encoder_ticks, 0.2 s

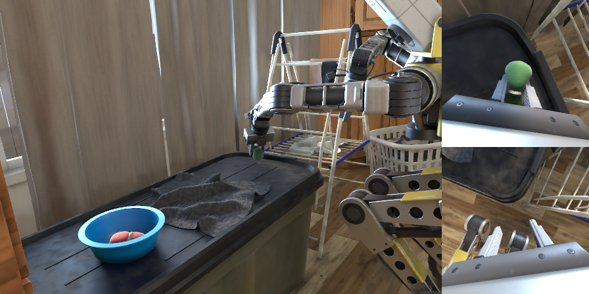R joints 118 37 -98 137 -82 73 -115, 304 -67 636, 21 15 -97, 57 -82 0, 59. L joints 89 14 -110 62 92 -44 15, 627 36 483, 39 -28 -88, -58 -82 0, 30. Torso joints 10. Camera -188 1173 917, 64 -72 -28, -76 -64 -7
3389,2465,931,3602,1117,2883,735,59,3063,2212,796,2754,3091,1545,2220,30,10

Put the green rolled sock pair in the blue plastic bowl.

3386,2464,927,3604,1110,2880,738,59,3119,2265,806,2821,3105,1507,2228,23,13
